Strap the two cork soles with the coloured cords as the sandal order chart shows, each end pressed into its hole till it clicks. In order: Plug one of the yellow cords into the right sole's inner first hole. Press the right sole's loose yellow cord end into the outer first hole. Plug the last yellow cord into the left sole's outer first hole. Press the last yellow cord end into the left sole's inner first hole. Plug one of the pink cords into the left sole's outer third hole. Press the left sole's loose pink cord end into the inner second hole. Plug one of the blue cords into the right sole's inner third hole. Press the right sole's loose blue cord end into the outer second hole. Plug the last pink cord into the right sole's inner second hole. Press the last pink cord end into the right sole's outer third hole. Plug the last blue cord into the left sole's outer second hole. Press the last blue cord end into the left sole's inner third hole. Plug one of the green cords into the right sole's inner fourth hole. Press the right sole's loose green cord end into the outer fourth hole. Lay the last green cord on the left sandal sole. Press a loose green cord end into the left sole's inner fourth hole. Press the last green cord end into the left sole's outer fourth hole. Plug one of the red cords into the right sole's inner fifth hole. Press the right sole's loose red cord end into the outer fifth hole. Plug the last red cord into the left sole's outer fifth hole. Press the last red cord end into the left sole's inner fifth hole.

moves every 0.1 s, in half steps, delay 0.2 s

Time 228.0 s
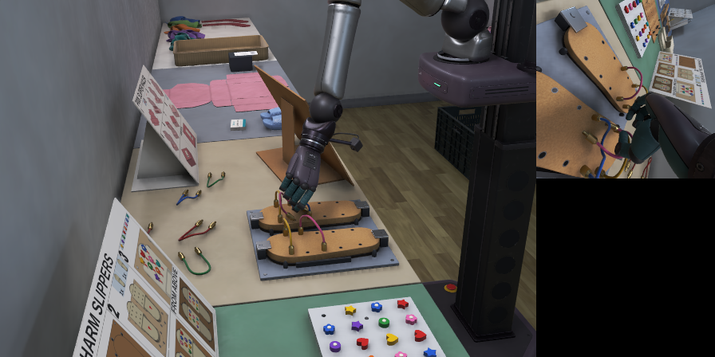C525 R506656544452587513499514401012t517528607i517566608m507544574r490540566l478539559e547524594

R490536508499490504500
R486538507
R487532505
R489526504
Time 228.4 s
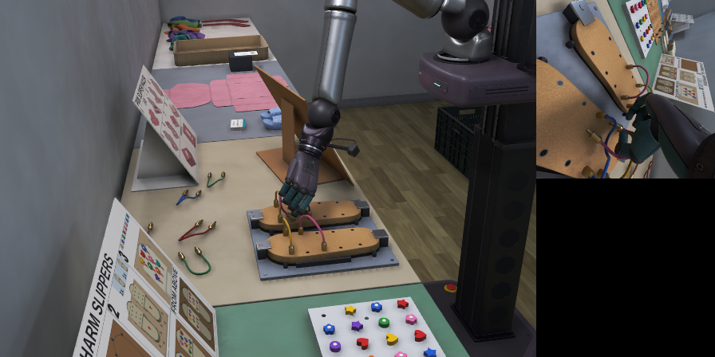C525 R504660545450586511503514401012t517528607i517566608m507544574r490540566l478539559e544528596

R493516503
R495510503
hold
Rt500500499
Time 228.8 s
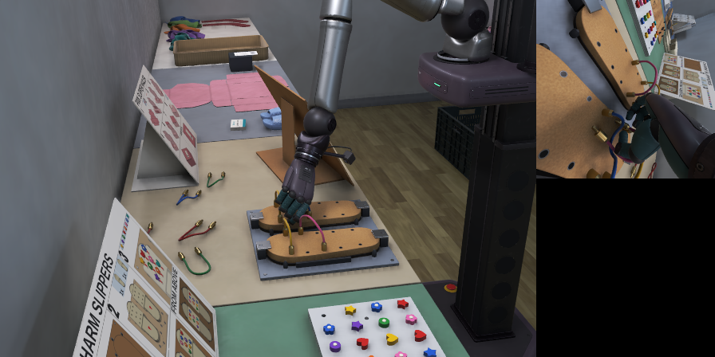C525 R502664545450586510504514401012t517528607i517566608m507544574r490540566l478539559e542533597

R501500502
Rt500504500i501495500
hold
Rt500504500
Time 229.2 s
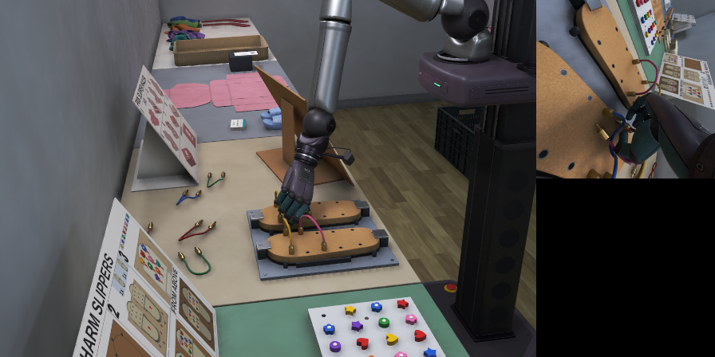C525 R502665545450586510504514401011t517529606i518565608m507544574r490540566l478539559e542534597

Rt500503500i500495500
Ri500495500
Rt500498500i500495500
Rt500498500i500499500
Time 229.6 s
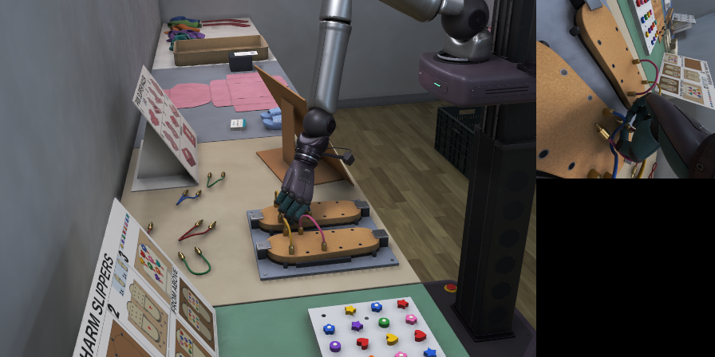C525 R502665545450586510504514401004t517533606i518559608m507544574r490540566l478539559e542534597

Rt500506497i501494497m500500499r500500499l500500499
Rt501513494i502489493m500500497r500500497l501500497
Rt502518491i503485490
Ri503485491m500500497r500500497
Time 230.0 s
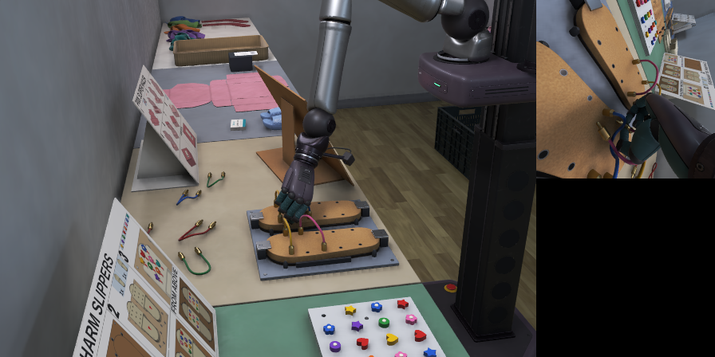C525 R502665545450586510504514401001t518534606i519556607m507544573r490540565l479539558e542534597

Rm500500497r500500497l501501497
Rt502515492i503484490m500500497
Rm500500497r500500497
Rt502515491m500500497r500500497l500500498
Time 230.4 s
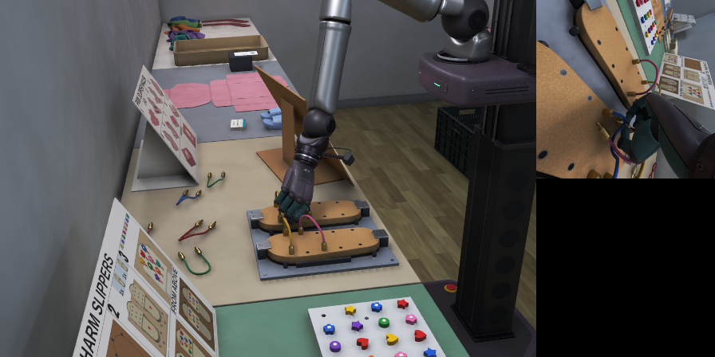C525 R502665545450586510504514401000t518536605i519556608m507544569r490540561l479540555e542534597

hold
R503500503500498502500m500500497r500501497l500500498
R503498503497498512500
R505498503494498519500
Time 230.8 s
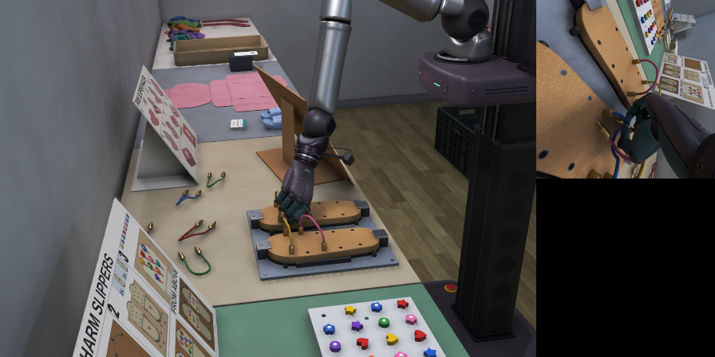C525 R502665545450586510504514401000t518536605i519556608m507544566r491540559l479540553e542534597

R507496504492498527500m500501498r499501499l500501499
R507496504491498529500
R509496504493498531500
R509498504492498533500r500501499l500501499
